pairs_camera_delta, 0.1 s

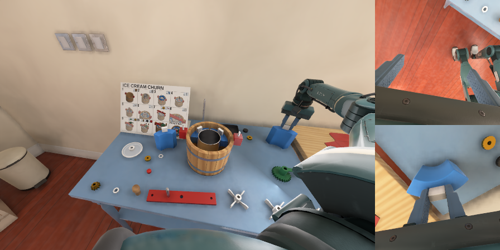R 510 5 683, -1 78 63, -84 -35 41, 28. L -451 124 220, 0 78 62, 99 -7 9, 110. Base. Head -26 39. Camera 566, 0 -78 -63

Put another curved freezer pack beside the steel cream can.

R: position x=-8 y=-17 z=-17 rotation rx=+0.0 ry=-2.4 rz=-1.5 grip=-11 | L: position x=+0 y=+0 z=+0 | base forward=+0 left=+0 turn_left=+0.0
